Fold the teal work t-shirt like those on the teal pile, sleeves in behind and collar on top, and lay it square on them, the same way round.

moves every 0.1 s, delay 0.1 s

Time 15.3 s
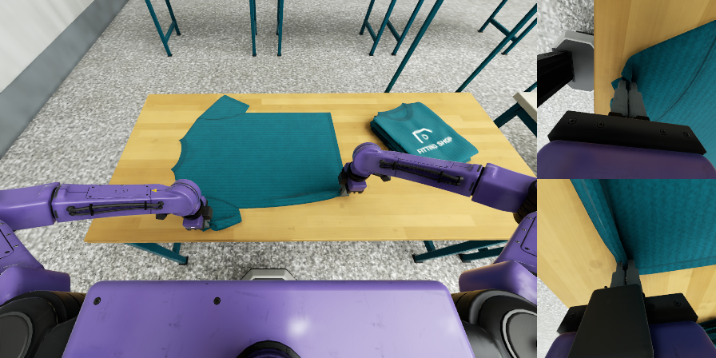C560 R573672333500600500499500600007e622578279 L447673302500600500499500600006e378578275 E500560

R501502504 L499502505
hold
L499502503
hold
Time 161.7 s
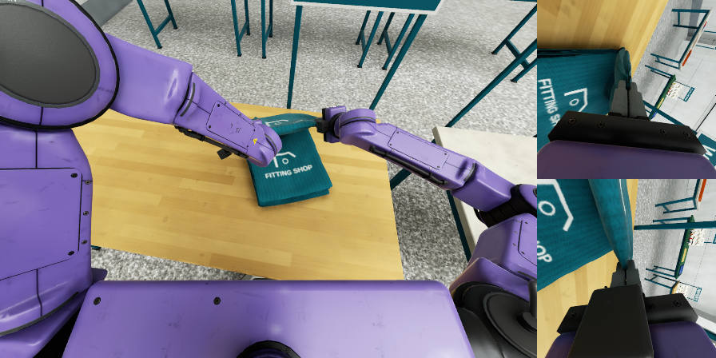C560 R544623373482564575485423562007e619589281 L487623359482564575485423562006e457521286 E500560

R505522474500500500500 L505522475e500511511
R507522474 L506522474e503512510
R507522474 L506522474e503513511
R507522474 L506522474e502516512
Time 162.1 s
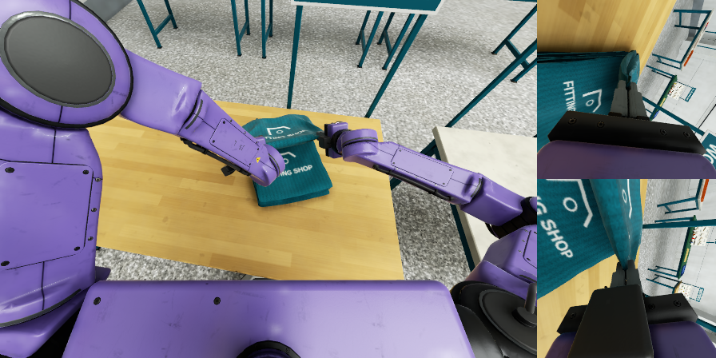C560 R546631365482564575485423562007e623590275 L489630351482564575485423562006e457525289 E500560

R506522475 L506522475e499519515
R505522476 L505522476e498520516
R505521477 L506521477e502519513
R505520478 L505520478e502519512
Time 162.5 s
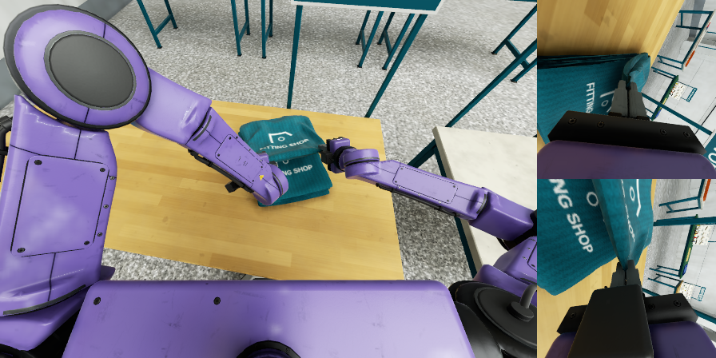C560 R548638357482564575485423562007e626591269 L491638343482564575485423562006e458530293 E500560

R505519479 L505519478e502520512
R505518480 L505518480499500500500e502518511
R504517481 L504517481e501519511
R503516483499500499500 L504516483e499520511
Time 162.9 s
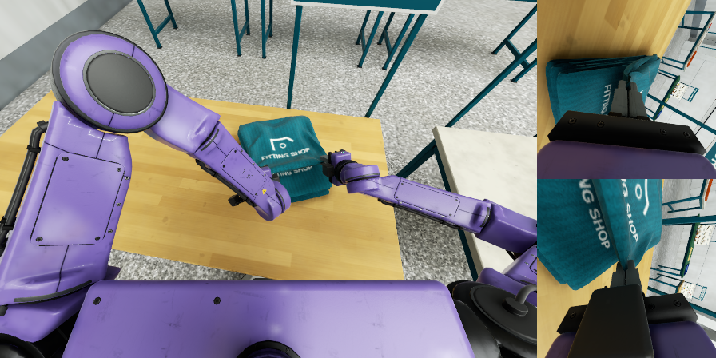C560 R550644350482564575485423562007e628591264 L493644336482564574485423562006e458537297 E500560

R503514484 L503514484e499518509
R503512486 L503513486e500517508
R503512487499500500500 L502512488499500499500e500514506
R503511489 L503511489e499514506
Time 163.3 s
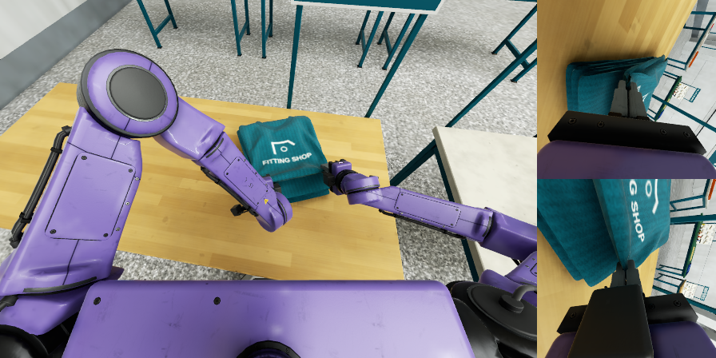C560 R551649345482565574485424563007e629591261 L494649331482565574485424563006e458543300 E500560

R502509490 L502508491e497513506
L501506493e497510505
hold
R500500499
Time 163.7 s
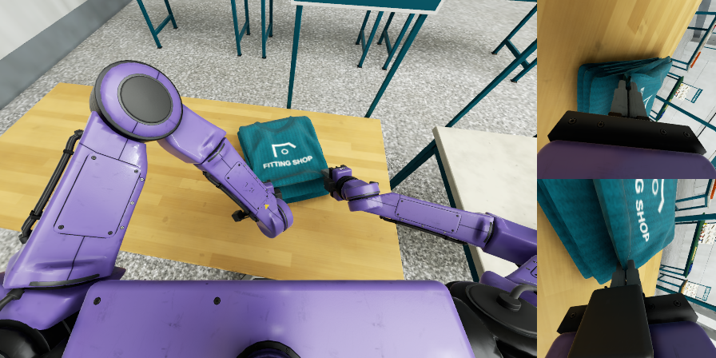C560 R551652342482565574485424563007e629591259 L495652328482566573485424564006e458547302 E500560

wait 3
L500499500
hold
R500501498 L500501498
R500503496 L500503496
R500505493 L500504493
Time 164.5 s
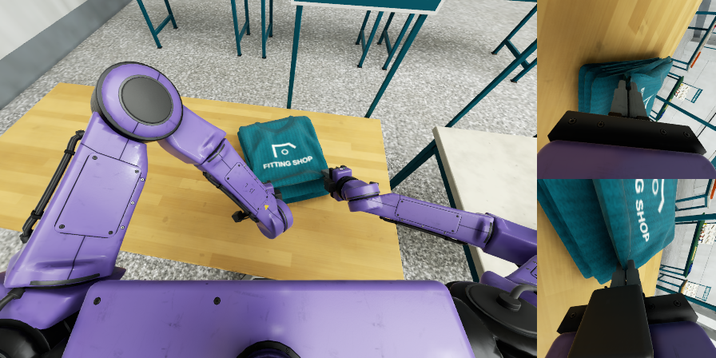C560 R552652342482565574485424563007e630591259 L495652328482566573484424564006e458547303 E500560

R500505492 L500505492
R500505491 L500505491e503506501
R500505490 L500506491e500509503
R501506490 L500505491e496512505
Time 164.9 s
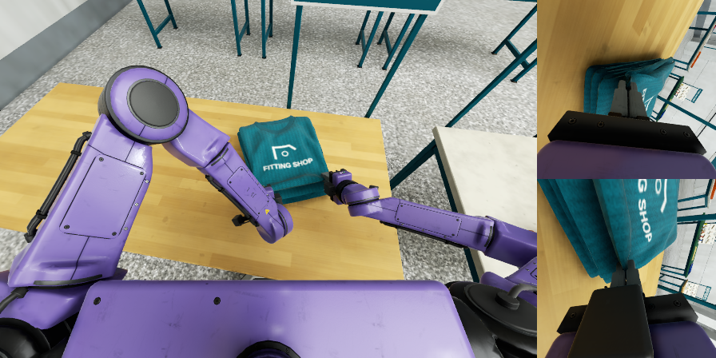C560 R551653339482565574485424563007e630591259 L495653325482565574485424564006e459548303 E500560

R501505491 L501505491e496512505
R501504493 L501504492e497510504
R501503494 L501504493
R501503495
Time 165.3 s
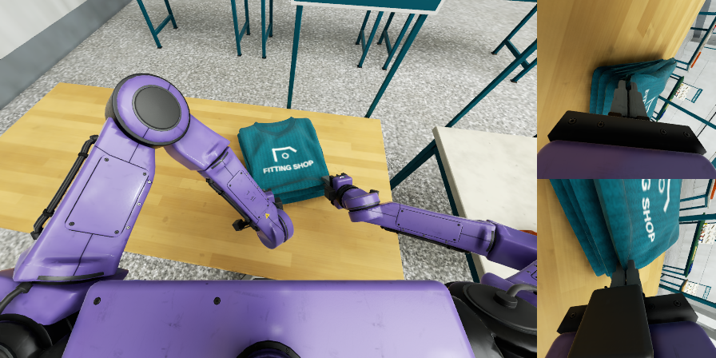C560 R552655337482565574485424563007e630591257 L495655323482565574484424563007e458552304 E500560

hold
L500501498
hold
hold
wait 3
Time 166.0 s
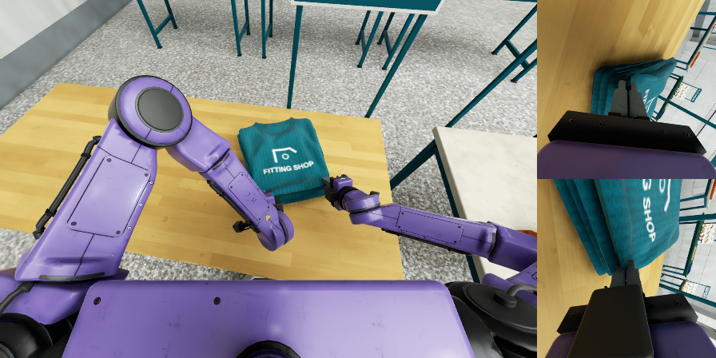C560 R552655336482564574485424563007e631591257 L495655322482565574485424563007e459553304 E500560

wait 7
R500500499 L500500499
R500498500498500500507 L500498500499500500507
R499496501 L500496501
R499496502499500500510 L499495502499500500510
R499495504 L499495503
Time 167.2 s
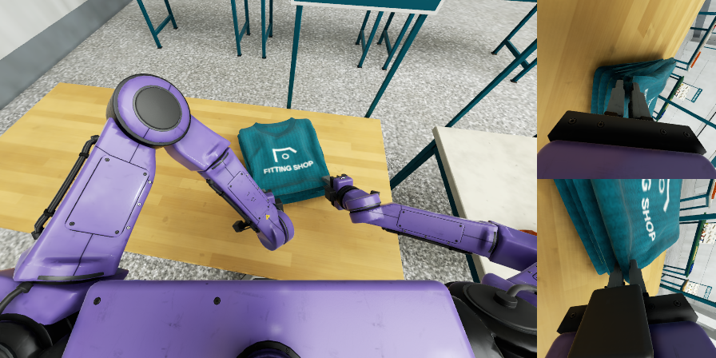C560 R552654336482565574485424563024e631591257 L495654322482565574485424563023e459552304 E500560

R499496503 L499496503
hold
hold
R501499498 L500499498
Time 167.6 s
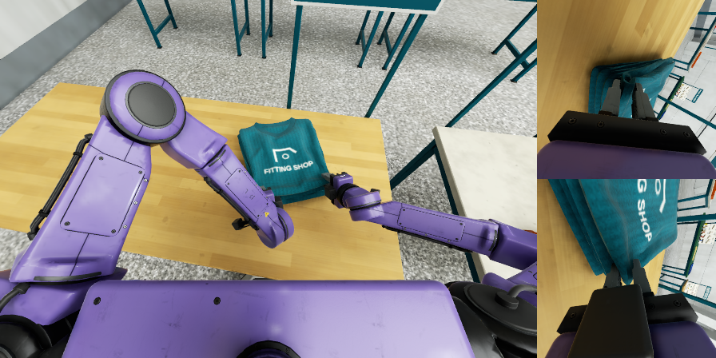C560 R552653337482565574485424563024e630591257 L495653323482566573485425564024e457551304 E500560

R501500495499500500500 L501499495
R502500492 L502500492499500500500
R502500490498500499500 L502500490
R503500488498500499500 L503500488498500500500
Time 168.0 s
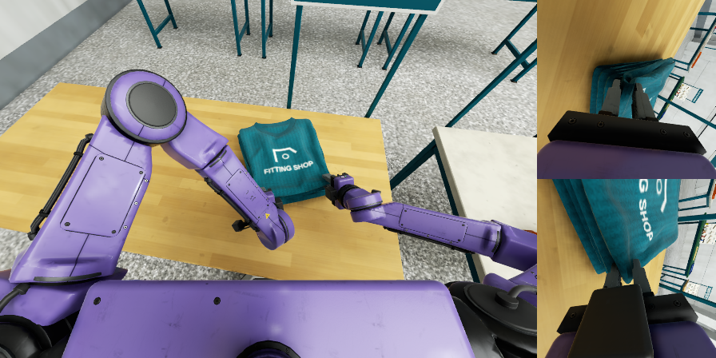C560 R552653335482566573485425564024e631590256 L495653321482566573485425564024e458551304 E500560

R503500488497500499500 L503500487497500499500
R503500487496500499500 L503500486496500499500
R503499486495500499500 L503500486495500499500e496501501
R504499485494500499500 L503499485494500499500
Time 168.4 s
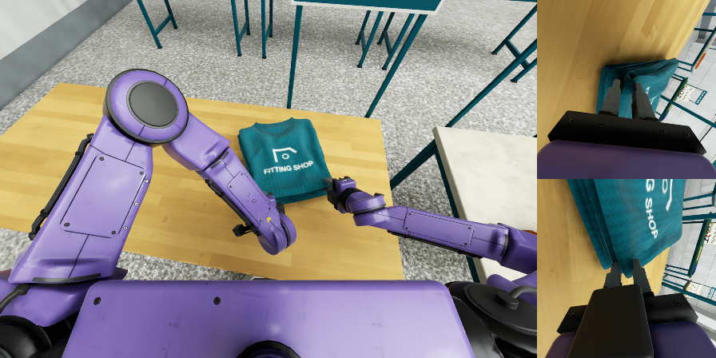C560 R553653331483569571484427567024e632588255 L496653317483569571484427567024e459550303 E500560

R504499484493500498503 L504498484493500498504
R504498485492500498500 L503498484492500498500
R503497485491500498503 L504497485491500497500
R503495487490500498500 L503496488490500498500
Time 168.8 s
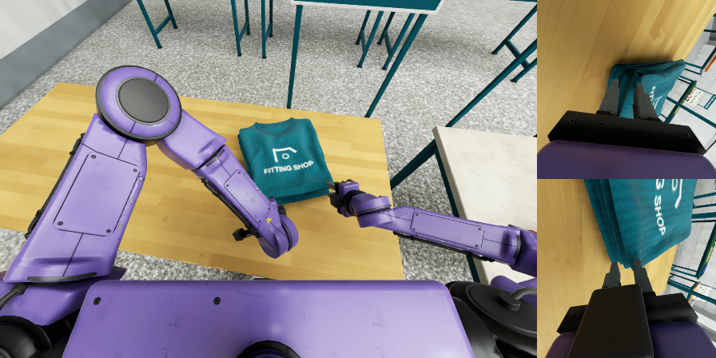C560 R554652326484574565483433572030e633586253 L497652312484574565483433572028e457550304 E500560

R502494489490500497503 L502494489489500497506
R502491491489500497500 L502491491489500498500
R501489493489500497504 L502489492489500497503
R501486494489500497500 L502487494489500498500e475496502
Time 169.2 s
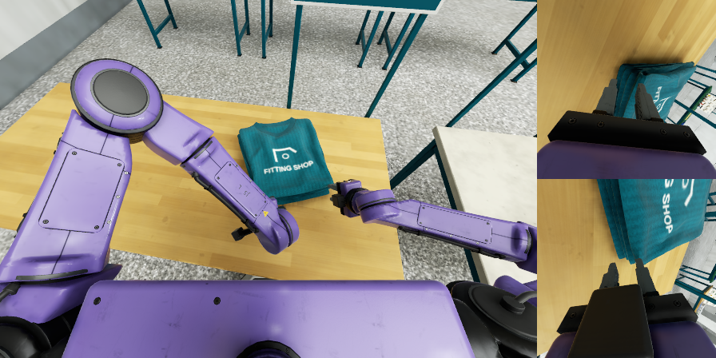C560 R555650322487582556481442579037e633583252 L498650309486582556481443580037e451548304 E500560

R501486495489500497503 L501485495490500497503e474496501
R501485496490500498500 L501486496491500498500e475497501
R501487497492500498500 L500487497492500498500e479496499
R500491498495500499500 L501491499
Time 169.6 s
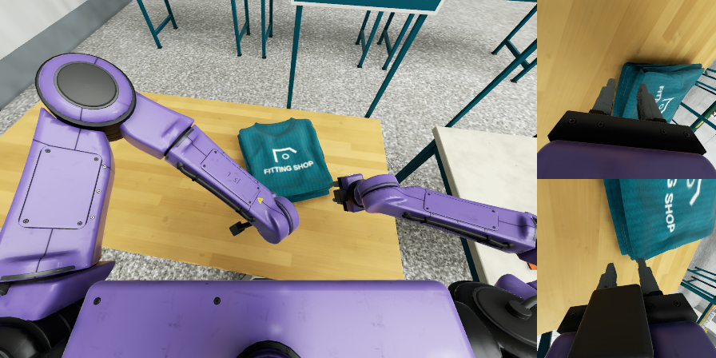C560 R556646321489588546479453586040e633582254 L499646307489588546479453586040e443547305 E500560

R500495499 L500495499497500499500
hold
L500500500
hold
